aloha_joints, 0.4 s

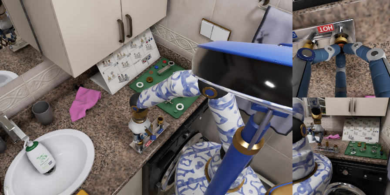R joints -49 20 0 120 0 40 -34, 311 294 79, 0 0 -100, 12 99 0, 7, tips 0 -10 145, 11 6 145, -11 5 145. Torso joints 570. Base. Camera -260 428 1071, 61 -17 -77, -26 -97 1
[-0.855, 0.348, 0.006, 2.090, 0.005, 0.703, -0.593, 0.05, 0.000, -0.010, 0.145, 0.011, 0.006, 0.145, -0.011, 0.005, 0.145, 0.570, 0.000, 0.000, 0.000]

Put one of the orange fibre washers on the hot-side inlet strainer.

[-0.854, 0.360, 0.007, 2.096, 0.005, 0.684, -0.593, 0.00, 0.000, -0.006, 0.142, 0.002, 0.001, 0.140, -0.002, 0.001, 0.140, 0.570, 0.000, 0.000, 0.000]
